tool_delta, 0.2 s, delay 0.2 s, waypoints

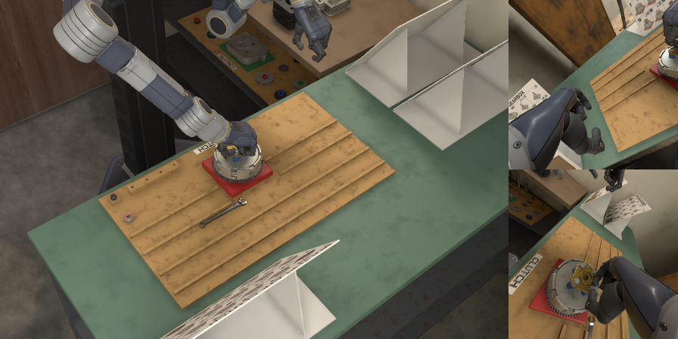R 0 1198 1065, 3 100 2, 86 -4 51, 0, tips 18 34 106, 19 56 106, 7 43 73, -10 40 65, -21 39 59. L 179 1101 1333, 0 100 0, -62 0 79, 24, tips 16 -20 106, 16 -74 108, 6 -44 74, -10 -40 66, -22 -39 59. Base. Camera 1303, 3 76 65, 100 -3 0

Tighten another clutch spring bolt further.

R500499503500498528499t501505498i500495499m500500497r500500498l500501498 L500500500500500500499t500501501i500500500m500500499r500500500l500500500 B500500500
